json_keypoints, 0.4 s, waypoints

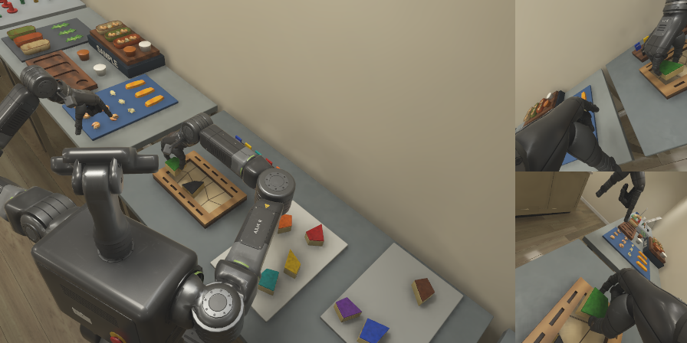R 453 213 81, 0 0 -100, 18 98 0, 28, tips 15 17 124, 16 75 126, 6 45 62, -11 42 56, -22 42 51. L 392 468 179, 0 0 -100, -98 18 0, 72, tips 15 12 123, 15 -106 124, 6 -43 74, -10 -40 66, -21 -39 60. Base. Camera -225 -393 986, 63 28 -73, 47 -88 6
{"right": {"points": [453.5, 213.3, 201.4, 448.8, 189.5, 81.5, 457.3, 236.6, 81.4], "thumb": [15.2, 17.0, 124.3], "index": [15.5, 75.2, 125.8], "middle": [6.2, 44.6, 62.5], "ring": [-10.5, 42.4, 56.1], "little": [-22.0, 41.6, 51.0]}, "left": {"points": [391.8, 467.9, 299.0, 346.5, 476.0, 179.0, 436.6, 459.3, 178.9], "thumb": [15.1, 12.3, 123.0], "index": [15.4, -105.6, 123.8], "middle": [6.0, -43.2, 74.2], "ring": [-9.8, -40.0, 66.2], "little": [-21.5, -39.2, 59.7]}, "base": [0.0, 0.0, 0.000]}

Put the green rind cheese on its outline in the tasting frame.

{"right": {"points": [454.2, 209.3, 195.3, 452.2, 196.6, 74.9, 457.9, 228.4, 75.7], "thumb": [15.8, 26.6, 123.2], "index": [16.5, 65.1, 124.3], "middle": [6.2, 44.6, 62.4], "ring": [-10.7, 42.6, 56.0], "little": [-21.6, 41.7, 50.8]}, "left": {"points": [391.8, 468.0, 299.0, 346.6, 476.1, 179.1, 436.6, 459.4, 178.9], "thumb": [15.0, 12.0, 123.1], "index": [15.5, -105.7, 124.1], "middle": [5.9, -43.0, 74.8], "ring": [-9.8, -40.3, 66.1], "little": [-21.3, -39.2, 59.7]}, "base": [-0.1, -0.2, 0.000]}
